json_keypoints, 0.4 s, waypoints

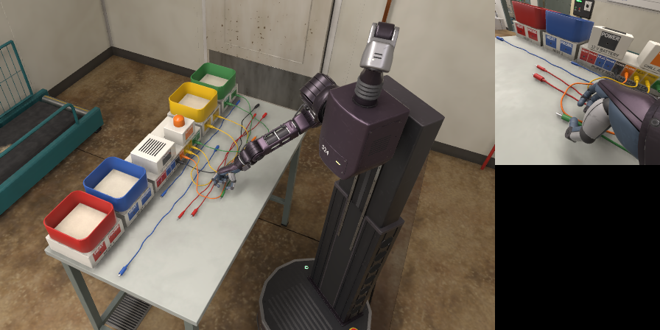R 299 -354 28, 33 32 -89, 70 -71 0, 14, tips 14 21 91, 14 58 92, 5 37 62, -8 34 55, -18 33 50. Base. Camera 791 651 1262, -36 -61 -70, -88 48 4
{"arm": {"points": [258.8, -392.9, 133.8, 287.1, -342.0, 27.5, 310.7, -366.0, 27.7], "thumb": [14.1, 21.1, 90.6], "index": [14.1, 57.9, 91.6], "middle": [5.3, 36.8, 61.8], "ring": [-8.2, 34.0, 55.4], "little": [-18.0, 33.0, 49.7]}, "base": [0.0, 0.0, 0.000]}

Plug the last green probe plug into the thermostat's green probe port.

{"arm": {"points": [258.5, -393.0, 104.0, 290.6, -344.6, -1.8, 307.6, -362.2, -1.8], "thumb": [15.1, 26.0, 90.6], "index": [15.4, 48.9, 91.7], "middle": [5.3, 37.1, 61.9], "ring": [-8.3, 34.2, 54.8], "little": [-17.8, 33.0, 49.7]}, "base": [0.1, -0.1, 0.000]}
